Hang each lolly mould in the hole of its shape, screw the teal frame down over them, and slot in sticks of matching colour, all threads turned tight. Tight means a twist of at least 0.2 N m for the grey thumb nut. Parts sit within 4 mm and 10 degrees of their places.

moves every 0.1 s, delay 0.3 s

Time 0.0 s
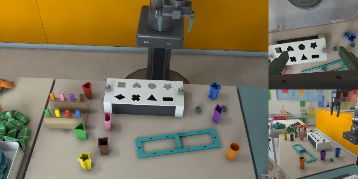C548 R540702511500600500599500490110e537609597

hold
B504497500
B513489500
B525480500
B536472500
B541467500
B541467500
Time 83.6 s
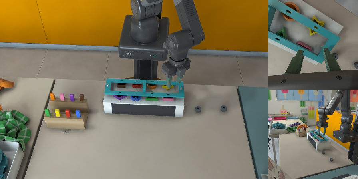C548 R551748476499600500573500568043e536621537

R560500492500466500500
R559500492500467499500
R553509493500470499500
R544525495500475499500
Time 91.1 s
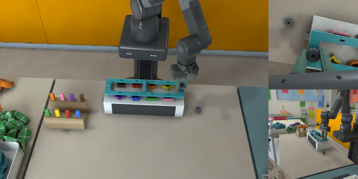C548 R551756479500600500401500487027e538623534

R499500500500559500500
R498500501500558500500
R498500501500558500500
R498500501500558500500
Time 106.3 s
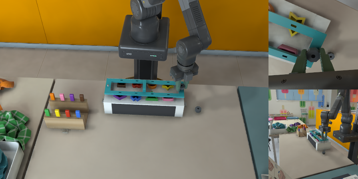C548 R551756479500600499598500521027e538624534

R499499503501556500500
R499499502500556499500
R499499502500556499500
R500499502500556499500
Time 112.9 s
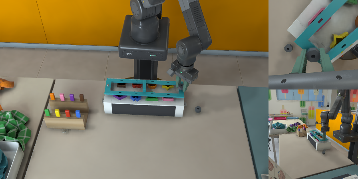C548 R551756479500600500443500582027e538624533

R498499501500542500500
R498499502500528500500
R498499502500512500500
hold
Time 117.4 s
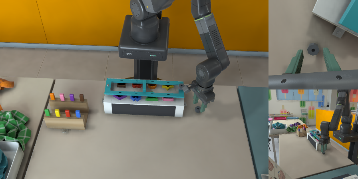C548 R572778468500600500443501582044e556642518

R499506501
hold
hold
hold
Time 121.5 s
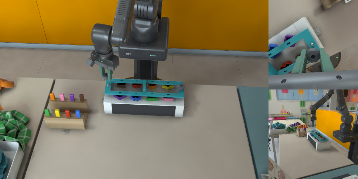C548 R469745483500600500412500548027e500618538

R502500500
hold
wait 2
R500505501
R500511501
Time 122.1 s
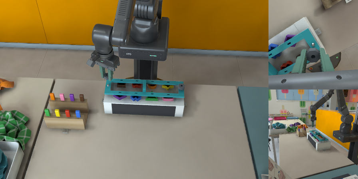C548 R469745483500600500412500548027e500618538

R500517500
R501519500
R501516500
R500511501
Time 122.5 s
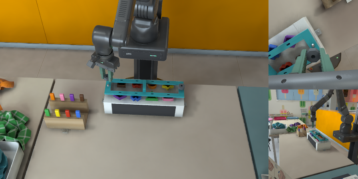C548 R469749483500600500412500548027e499620534

R500508501
R500505501500502500500
R500504500500514500500
R500501500500529500500
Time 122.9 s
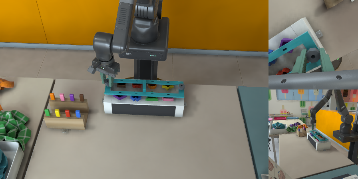C548 R469755483500600500412500548027e498622530

R500501500500544501500
R500501500500554501500
R500501501500558501500
R499501501500559501500
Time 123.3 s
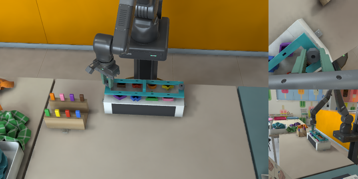C548 R469756483500600500430500572027e498623530

R500501501500559501500
R500501501500559501500
R500501501500559500500
R500501502500558500500
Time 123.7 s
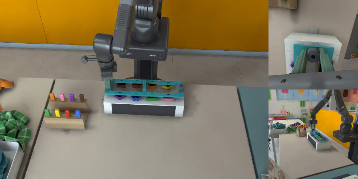C548 R469756483500600500510500600027e498623530

R500501502501558500500
R500501502501559500500
R501501502501559500500
R501501502501559500500
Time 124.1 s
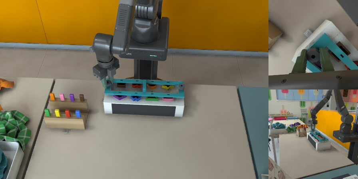C548 R469756483500600499583500556027e498622530

R501500502501559500500
R501500501501559500500
R501500501501559500500
R501500501500558499500
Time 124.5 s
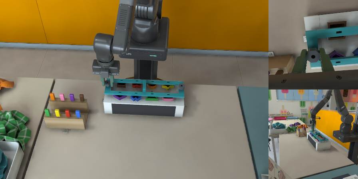C548 R469756483500600499596500471027e498622530

R501500501500558499500
R501500501500558499500
R501500500500558499500
R501500500500559499500
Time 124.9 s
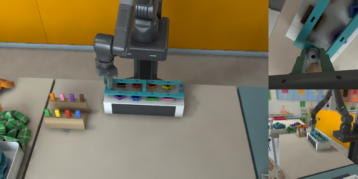C548 R469756483500600500539500408027e498623530

R501500500500559499500
R501500500500558500500
R501500500500558500500
R501500500499557500500
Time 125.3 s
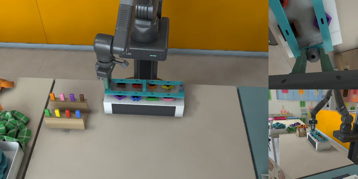C548 R469756483500600500453500412027e498623529

R500500500499549500500
R500500500500537500500
R500500500500521500500
hold
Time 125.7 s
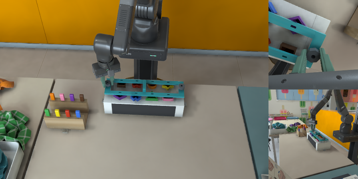C548 R469756483500600500401500485027e498623529

hold
R500500500499500500510
hold
hold
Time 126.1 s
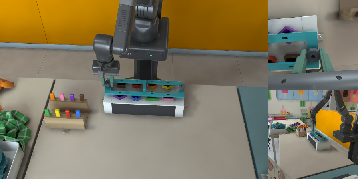C548 R469756483500600500400500504027e498623529

hold
hold
hold
R501499501500496500500
R501499501500476500500
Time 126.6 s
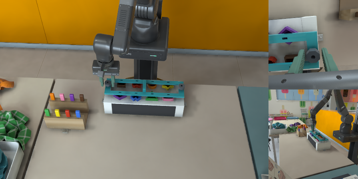C548 R469756483500600500400500504037e498623529

R501500502500455500500
R501500502500446500500
R500499501500445500500
R500499501500445500500
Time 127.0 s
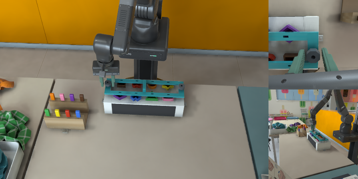C548 R469756483500600500405500469037e498623529

R500499501500444500500
R501500501500444500500
R501500501500444500500
R500499501500444500500
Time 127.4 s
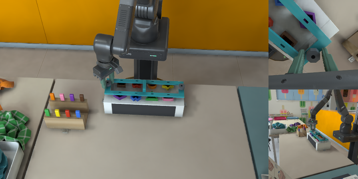C548 R469756483500600500459500409037e498623529

R500499501500445500500
R500499501500445500500
R501500501500444500500
R501500501500444500500
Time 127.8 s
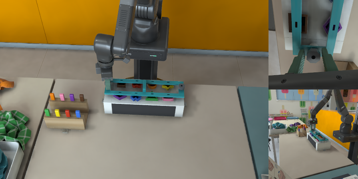C548 R469756483500600500532500405037e498623530

R500499501500444500500
R500499500500444500500
R500499500500445500500
R501500501500445500500
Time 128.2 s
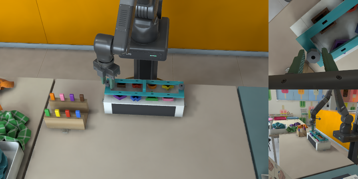C548 R469756483500600500592500461037e498623530

R501500501500444500500
R500499501500444500500
R500499501500444500500
R500499501500444500500
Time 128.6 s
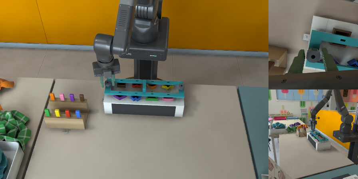C548 R469756483500600500590500543037e498623529

R501500501500444500500
R501500501500445500500
R500499501500445500500
R500499501500444500500
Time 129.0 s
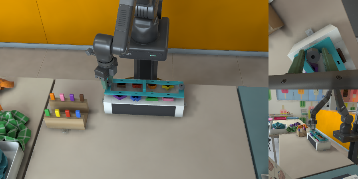C548 R469756483500600500528500596037e498623529

R500499501500448500500
R501500501499468500500
R501499501499489500485
R500499501500498500500
